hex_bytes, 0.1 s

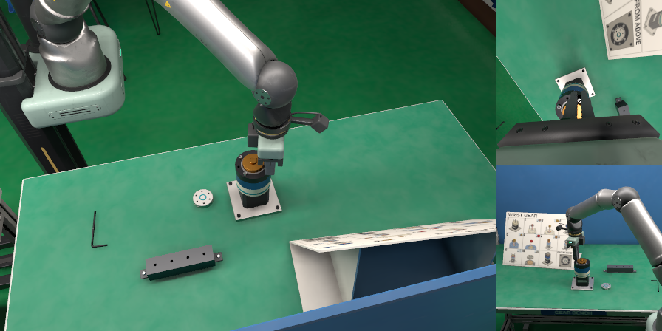R 35 681 520, 0 100 0, -6 0 -100, 7. Camera 827, -1 79 61, 100 2 0

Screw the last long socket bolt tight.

7F3810800804801ABDFFF
